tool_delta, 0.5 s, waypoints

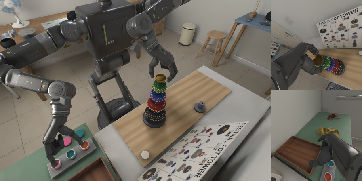R -245 518 185, 46 77 -44, -71 2 -71, 58, tips 15 -3 124, 15 97 125, 6 44 74, -10 41 66, -21 39 59. L 105 401 457, 0 100 -1, -96 0 29, 54, tips 15 -12 124, 24 -81 126, 7 -82 126, -10 -40 66, -22 -39 59. Base. Camera 1515, 0 73 68, 100 1 0

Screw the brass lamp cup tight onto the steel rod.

R501500500500500500501t500500500i500500500m500500500r500500500l500500500 L500501501500500452501t500500500i500500500m500500500r500500500l500500500 B500500500
